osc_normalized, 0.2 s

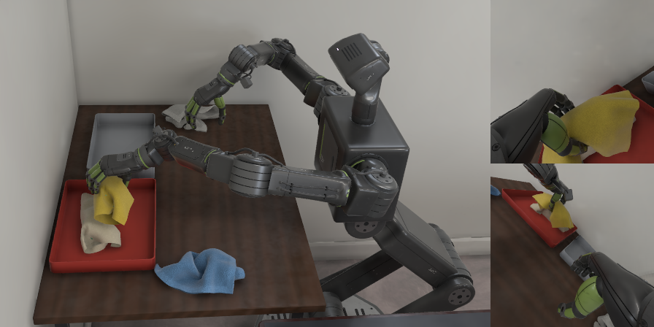R 416 -244 965, 1 -1 -100, 98 22 1, 69, tips 15 5 124, 21 89 125, 4 89 126, -13 90 121, -27 91 108. L 704 9 917, 39 0 -92, -92 -1 -39, 57, tips 14 -2 124, 21 -74 126, 4 -75 125, -13 -73 122, -27 -68 109. Base. Camera 534 1393 1935, -12 -82 -56, -99 11 6

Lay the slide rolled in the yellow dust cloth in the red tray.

[0.000, 0.000, 0.000, 0.000, 0.000, 0.000, -0.44, 0.000, 0.000, 0.000, 0.000, 0.000, 0.000, 0.000, 0.000, 0.000, 0.000, 0.000, 0.000, 0.000, 0.000, 0.000, 0.063, -0.003, -0.036, 0.001, -0.041, -0.001, 0.12, 0.000, 0.000, 0.000, 0.000, 0.000, 0.000, 0.000, 0.000, 0.000, 0.000, 0.000, 0.000, 0.000, 0.000, 0.000, 0.000, 0.000, 0.000]
